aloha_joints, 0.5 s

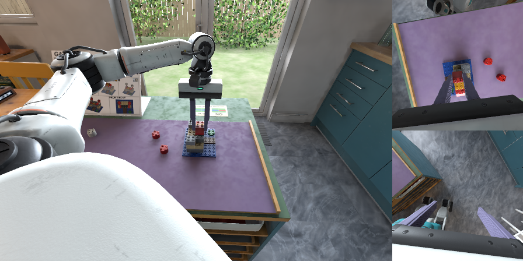R joints 134 55 -95 105 -57 113 -125, 360 -270 347, 0 0 -100, 0 -100 0, 128. L joints 87 68 -81 94 -86 98 -109, 445 397 119, -6 -6 -100, -71 71 0, 30. Torso joints 304. Base. Head 48 41. Camera 126 63 501, 51 56 -66, 74 -67 0
[1.520, 1.195, -1.417, 1.637, -1.499, 1.704, -1.908, 0.24, 2.335, 0.964, -1.662, 1.827, -0.987, 1.964, -2.179, 1.00, 0.304, 0.000, 0.000, 0.000, 0.837, 0.715]

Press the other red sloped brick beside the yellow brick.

[1.480, 1.194, -1.430, 1.632, -1.518, 1.654, -1.919, 0.01, 2.334, 0.962, -1.662, 1.826, -0.987, 1.963, -2.179, 1.00, 0.304, 0.000, 0.000, 0.000, 0.836, 0.715]
